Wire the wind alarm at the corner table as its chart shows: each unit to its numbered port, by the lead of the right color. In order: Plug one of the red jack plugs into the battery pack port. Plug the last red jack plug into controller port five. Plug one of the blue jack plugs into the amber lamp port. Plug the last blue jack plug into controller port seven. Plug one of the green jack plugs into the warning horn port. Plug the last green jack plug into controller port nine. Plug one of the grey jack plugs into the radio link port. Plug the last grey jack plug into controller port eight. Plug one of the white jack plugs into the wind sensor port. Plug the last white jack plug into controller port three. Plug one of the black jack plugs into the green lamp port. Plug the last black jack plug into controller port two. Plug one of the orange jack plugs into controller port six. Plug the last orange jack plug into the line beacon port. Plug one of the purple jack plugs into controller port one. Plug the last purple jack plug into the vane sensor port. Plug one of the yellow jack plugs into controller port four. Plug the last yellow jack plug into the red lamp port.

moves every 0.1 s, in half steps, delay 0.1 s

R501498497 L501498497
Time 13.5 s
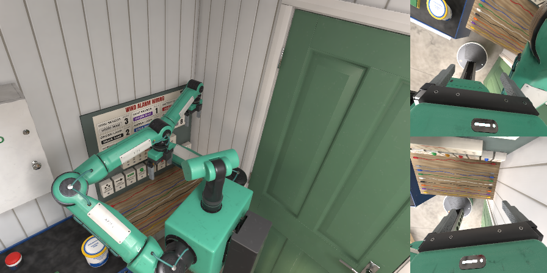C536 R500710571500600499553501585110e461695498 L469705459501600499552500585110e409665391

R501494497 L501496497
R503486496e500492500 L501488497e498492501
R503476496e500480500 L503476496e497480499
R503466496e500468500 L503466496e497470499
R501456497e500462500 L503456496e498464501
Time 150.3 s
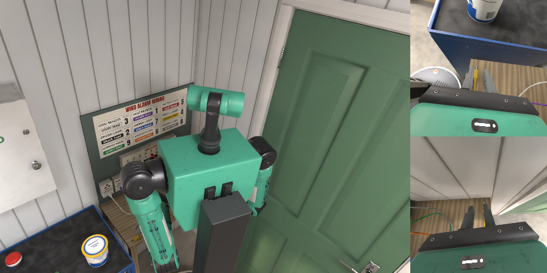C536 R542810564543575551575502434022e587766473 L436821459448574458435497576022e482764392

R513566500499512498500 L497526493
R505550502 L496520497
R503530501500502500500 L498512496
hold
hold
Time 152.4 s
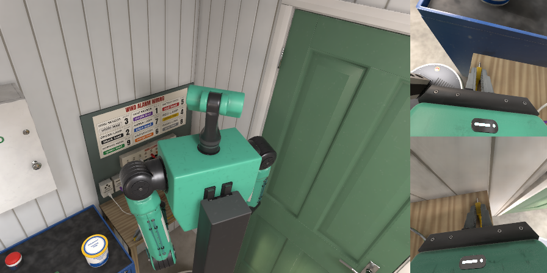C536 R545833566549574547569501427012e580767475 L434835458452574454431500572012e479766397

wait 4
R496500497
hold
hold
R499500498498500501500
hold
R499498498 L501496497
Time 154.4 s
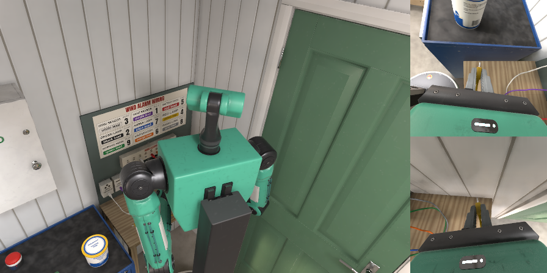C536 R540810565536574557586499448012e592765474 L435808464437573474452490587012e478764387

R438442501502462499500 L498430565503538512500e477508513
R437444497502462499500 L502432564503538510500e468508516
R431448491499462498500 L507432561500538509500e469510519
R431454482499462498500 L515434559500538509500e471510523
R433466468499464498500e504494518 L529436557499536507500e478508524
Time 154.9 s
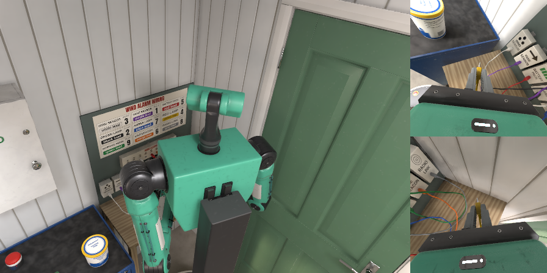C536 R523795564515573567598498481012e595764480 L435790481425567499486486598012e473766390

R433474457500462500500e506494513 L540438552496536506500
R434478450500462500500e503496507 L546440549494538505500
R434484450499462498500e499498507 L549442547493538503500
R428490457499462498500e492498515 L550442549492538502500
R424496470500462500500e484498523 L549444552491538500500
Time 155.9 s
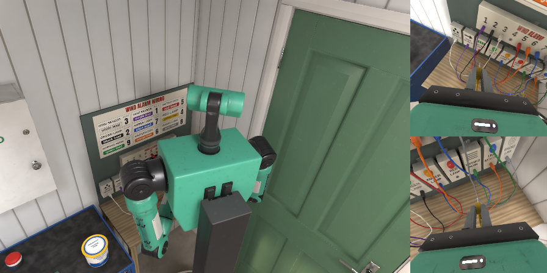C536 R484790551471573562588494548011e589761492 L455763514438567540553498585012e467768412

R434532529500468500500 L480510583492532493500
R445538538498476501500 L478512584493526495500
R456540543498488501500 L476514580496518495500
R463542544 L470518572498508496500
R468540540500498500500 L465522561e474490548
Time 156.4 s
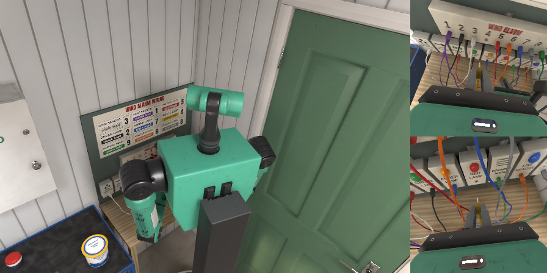C536 R468799560458574553574494567011e580758502 L450767537453574549573501568012e460767428

R472532534 L465524548
R478526528 L466524536
R484520521 L473520526
R489514514 L482514518
R493506508 L490506507
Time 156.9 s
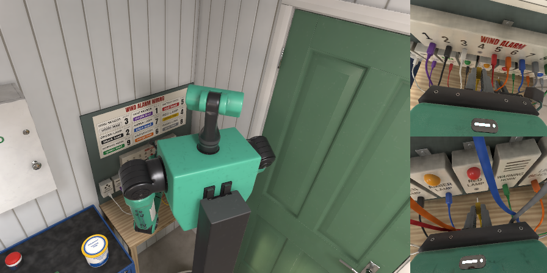C536 R460808569458574552573494568011e570757505 L442773550454574549573500568012e455765437

hold
hold
hold
hold
R498496501 L496498502
R495496504 L493498503
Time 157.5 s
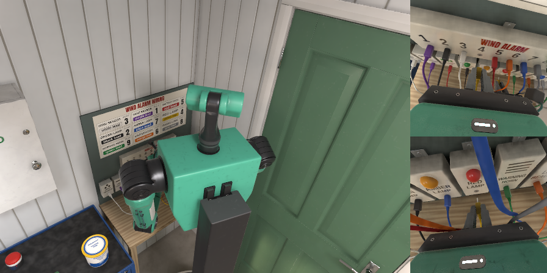C536 R459809571458574552573494568011e568757506 L440774551454574549573500568012e454765437

R494494505 L491496504
R494494505 L490496503
R494494505 L491496504
R494496505 L491496504
R492496506 L492496506
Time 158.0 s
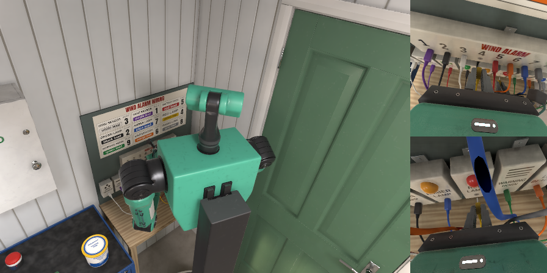C536 R458808572458574552573494568011e567756507 L438774552454574549573500568012e453765439

R492496506 L492498506
R493498508 L492498506
R493498508 L494498505
R493496508 L494498505
R491496509 L493496508
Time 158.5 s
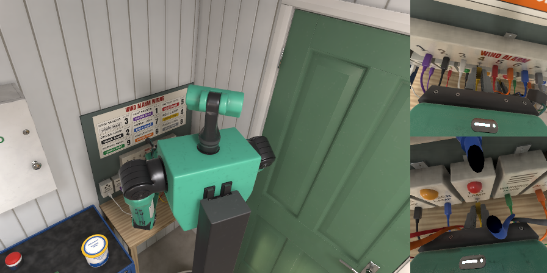C536 R456808575458574552573494568011e564755508 L436773554454574549573500568012e452764441

R490496511 L489496510
R488496512 L488498512
R488496512 L489498510
R487496515e485490511 L486498513
R484496517e485490511 L484498517
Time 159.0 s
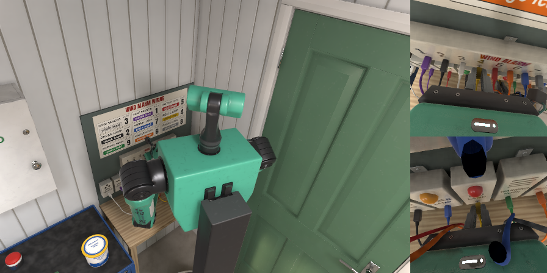C536 R455808576458575552573494568011e562754509 L435773556455575548573500568012e451763442

R483496519e484492508 L482498518
R484496517e485494505 L485498514
Re486494507
hold
R484496519
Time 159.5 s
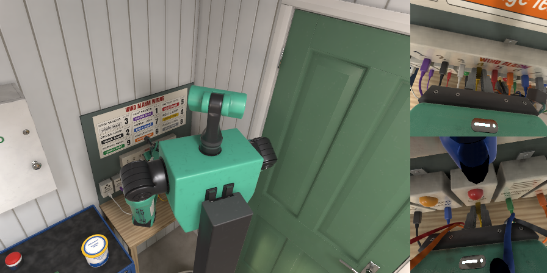C536 R454808576459575551573494568011e560753511 L434773557455575548573501568012e451762444

hold
R485496516 L486498513
R490496511 L491498509
R495496504 L495498504
R500496500 L499498498
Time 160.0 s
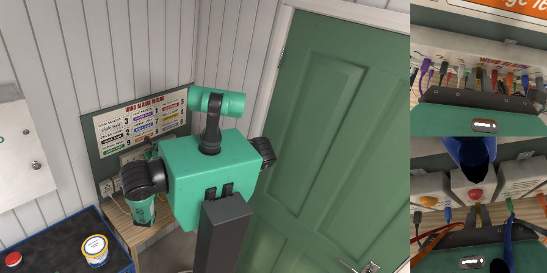C536 R454808576458575552573494568011e561753511 L434773557455575548573501568012e451763444

R502496495 L504498494
R502496495
hold
hold
R502496495500500500510 L502498495500500500510
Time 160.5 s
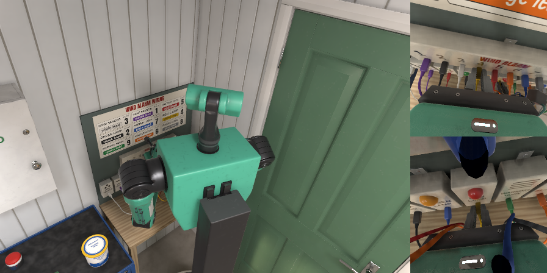C536 R454808576458574552573494568011e562754510 L434774557454574549573500568012e451763442

hold
hold
R502498499
R503494496 L503494496
R509480487 L510482489
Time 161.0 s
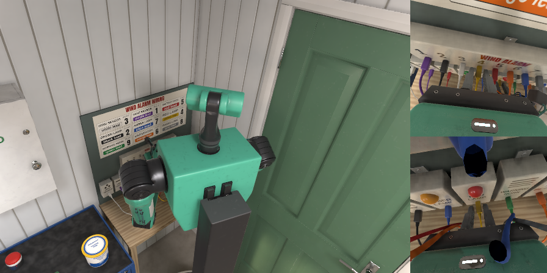C536 R455808576458574552573494568021e563754509 L435773556454574549573500568022e451763442

R520464473 L520468477
R532444460 L531452463e508504494
R539430448 L538444451
R543424442 L539450433
R545422436e553502490 L535464417
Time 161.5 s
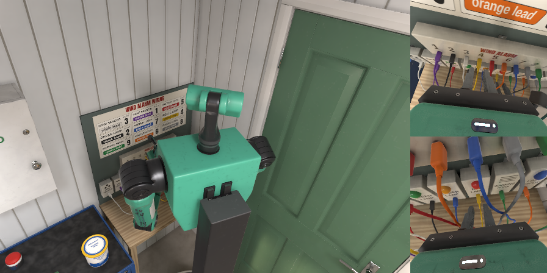C536 R462795567458574552573494568021e572756507 L442763547455574550574500568022e454764439

R542430426e550502485 L530482406
R537444416e542508476 L527494403
R531460407e534512468 L524500406
R526474410 L521500414
R519482424 L517500430
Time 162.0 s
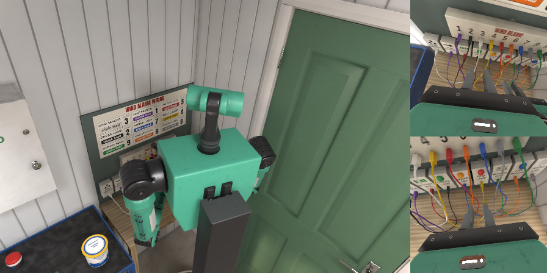C536 R473780546458574552573494568021e585758502 L450759524455574550574500568022e458768422

R513488445 L513500447
R509494472 L505500473e495502480
hold
hold
hold
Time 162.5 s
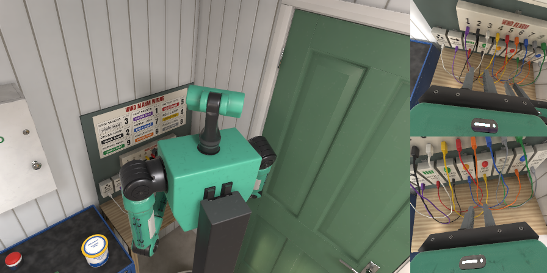C536 R475778537458574552573494568021e588760496 L452759515454574549574500568022e458769412

hold
hold
hold
hold
hold
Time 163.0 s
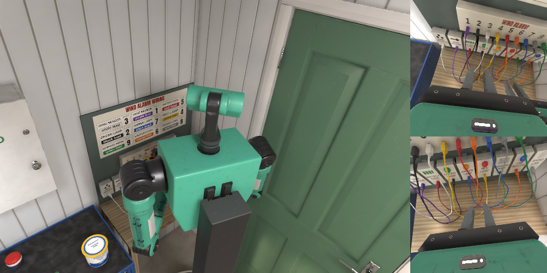C536 R475778537458574552573494568021e588760496 L452759515454574549573500568022e458769413

R499498498
hold
hold
hold
hold
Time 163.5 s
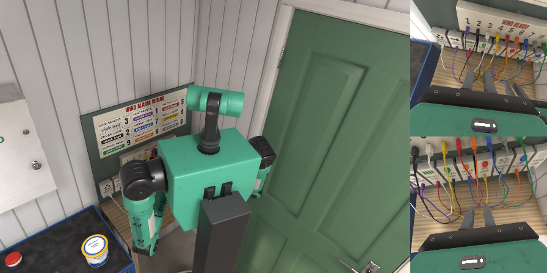C536 R475778537458574552573494568021e588760496 L452759515454574549573500568022e458769413

hold
hold
hold
hold
hold
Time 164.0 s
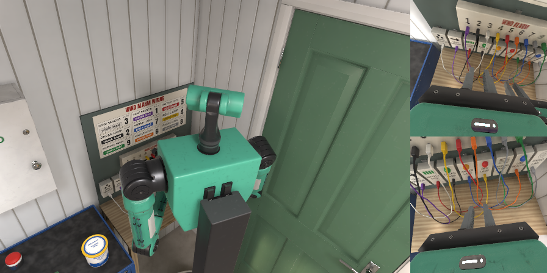C536 R475778537458574552573494568021e588760496 L452759515454574549573500568022e458769413

done
